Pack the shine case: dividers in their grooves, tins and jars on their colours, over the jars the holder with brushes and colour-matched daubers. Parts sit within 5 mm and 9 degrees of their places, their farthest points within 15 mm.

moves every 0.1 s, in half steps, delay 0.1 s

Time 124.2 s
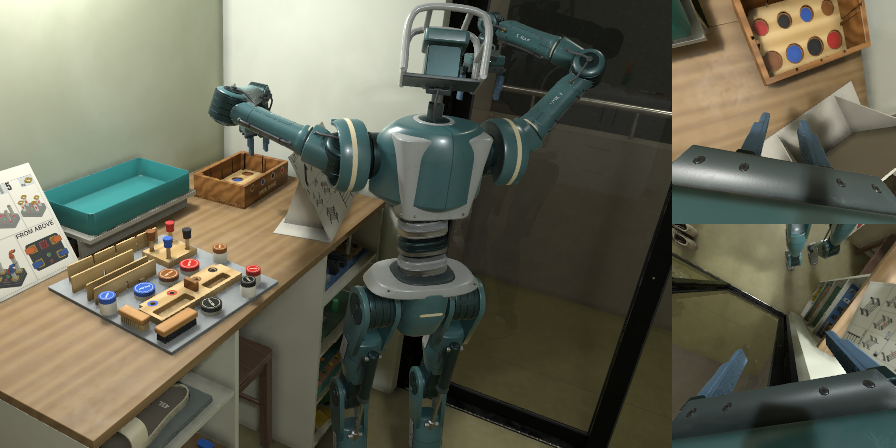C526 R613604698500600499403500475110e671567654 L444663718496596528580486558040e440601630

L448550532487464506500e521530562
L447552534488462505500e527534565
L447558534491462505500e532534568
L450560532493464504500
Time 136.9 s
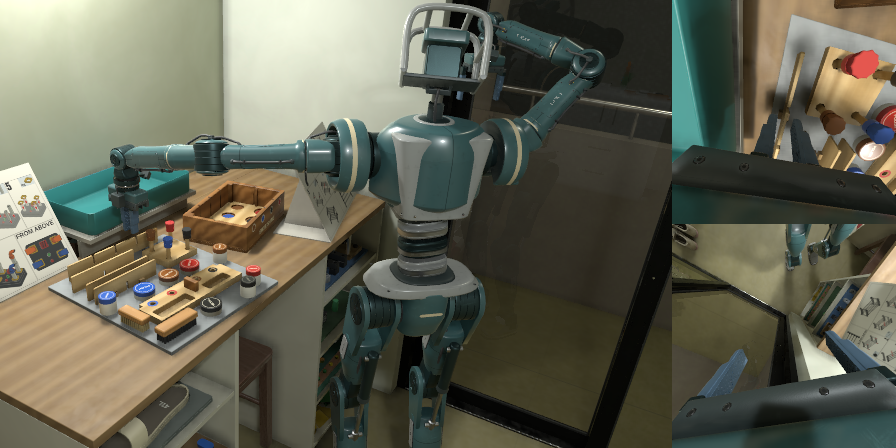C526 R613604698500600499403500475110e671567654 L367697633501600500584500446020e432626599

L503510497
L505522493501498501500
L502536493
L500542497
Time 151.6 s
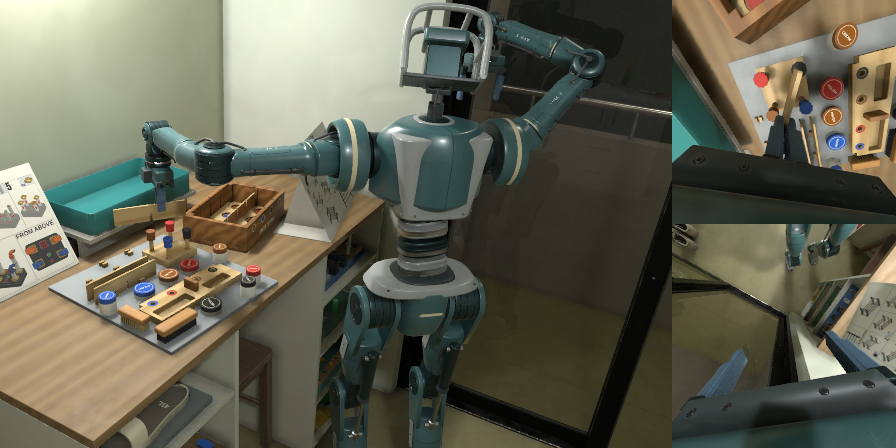C526 R613604698500600499403500475110e671567654 L394677632500600500544500410004e438620571

L573500574499538499500
L574502573501540499500
L574504573501538499500
L574508573500538500500
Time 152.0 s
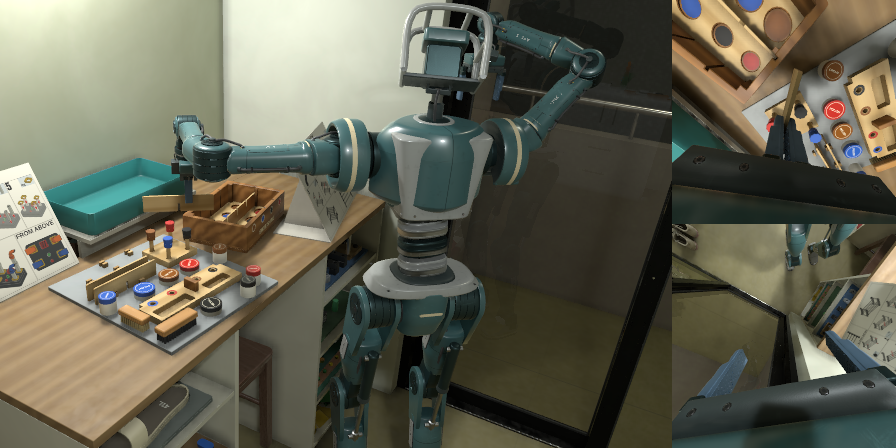C526 R613604698500600499403500475110e671567654 L410677648500600500517500401004e435620578

L574510573500538500500
L572514573501538499500
L569520570500536497500
L561526561500532500500
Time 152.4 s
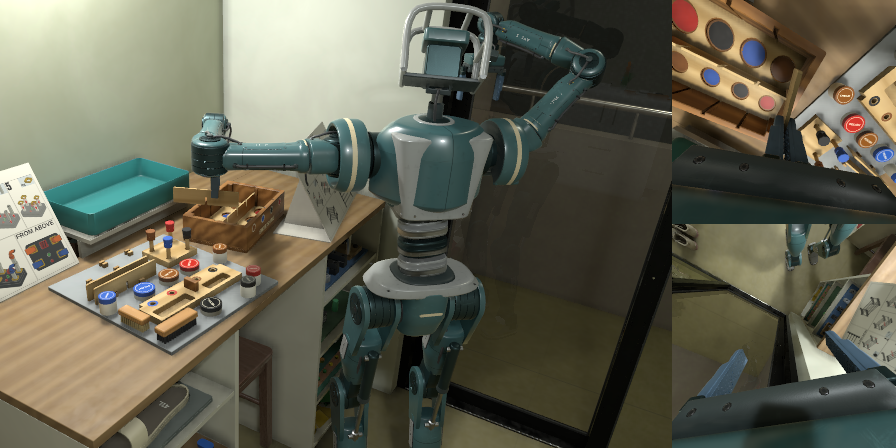C526 R613604698500600499403500475110e671567654 L426679663500600500489500401004e432622590

L550528549500526500500
L533526530501516499500
L516522515501508499500
L505512506
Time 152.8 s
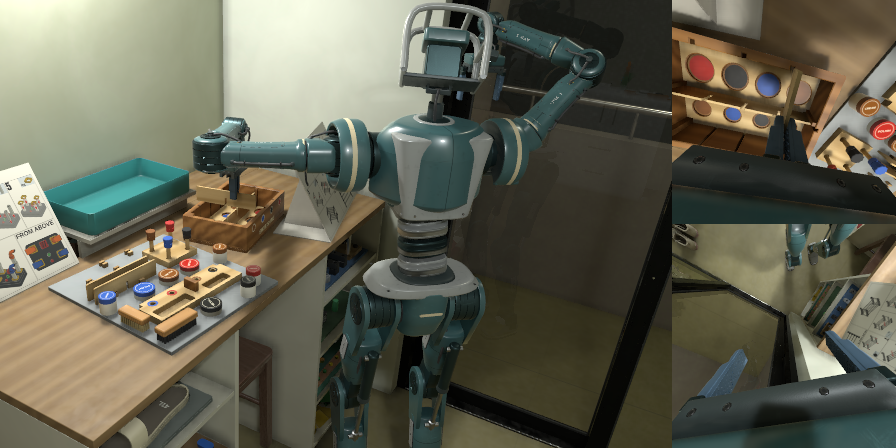C526 R613604698500600499403500475110e671567654 L435685672500600500473500404004e432624598

hold
hold
hold
L497502500501500504500
L496502498502500509500
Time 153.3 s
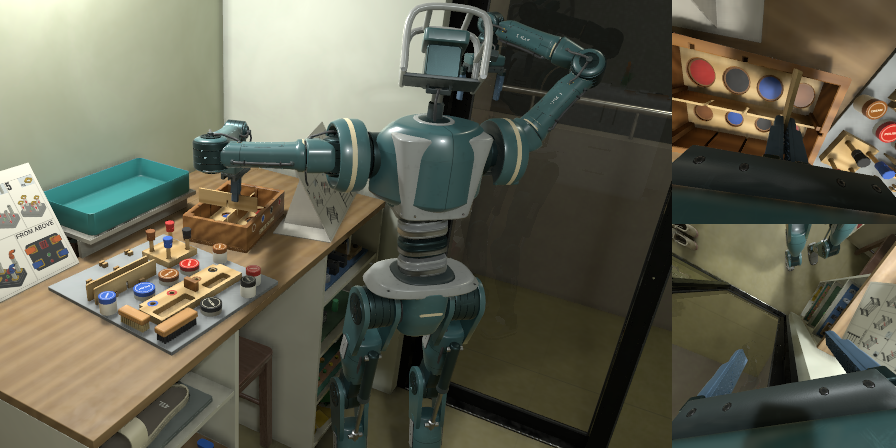C526 R613604698500600499403500475110e671567654 L435686673500600500472500404004e432624598

L496504498501500510500
L497506500501500507500
L499508501501500504500
L500510500
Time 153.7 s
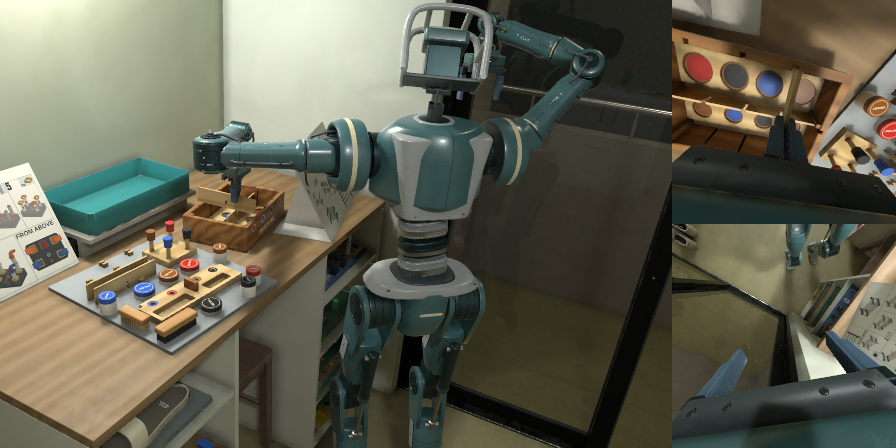C526 R613604698500600499403500475110e671567654 L434687673494600502472500404004e432624597

L499512499
L500512500
L503508500
L504506499
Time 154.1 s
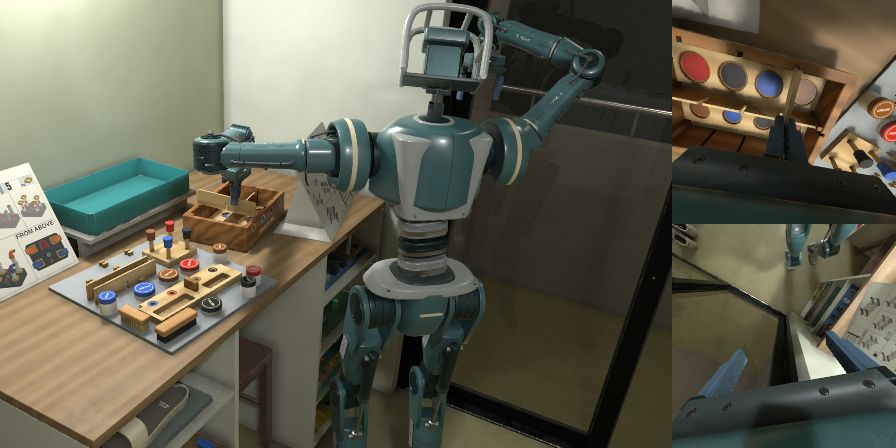C526 R613604698500600499403500475110e671567654 L434690673494600502472500404004e432624598

L504504499499500496500
L500504500499500493500
L499506501498500491500
L499508501496500493500
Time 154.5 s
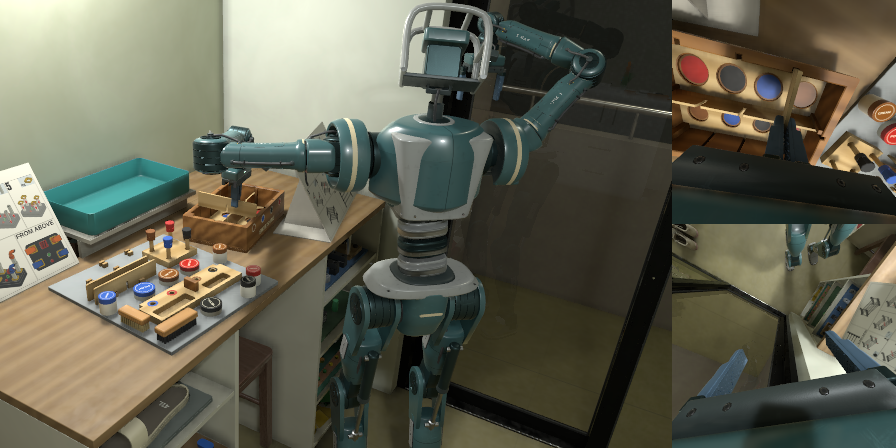C526 R613604698500600499403500475110e671567654 L435691673497600501472500404004e432625598

L497512500497500494500
L499514499
L499510499
hold
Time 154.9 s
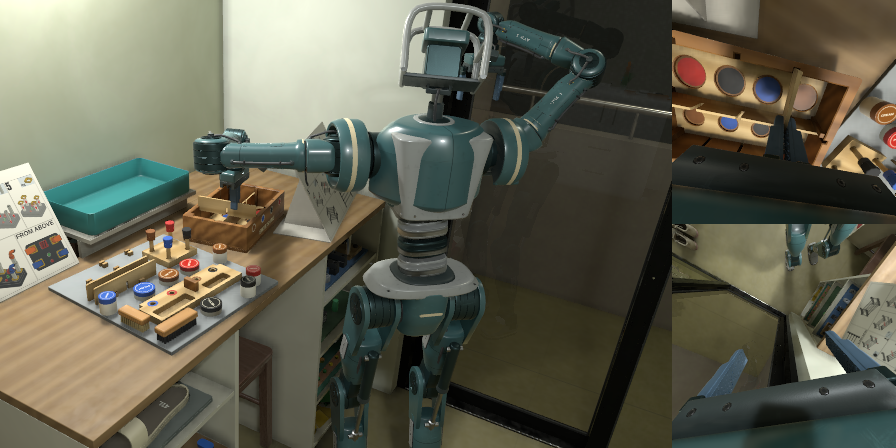C526 R613604698500600499403500475110e671567654 L434693673500600500472500404004e432625599

hold
hold
L500504500
L500512500
L500520500
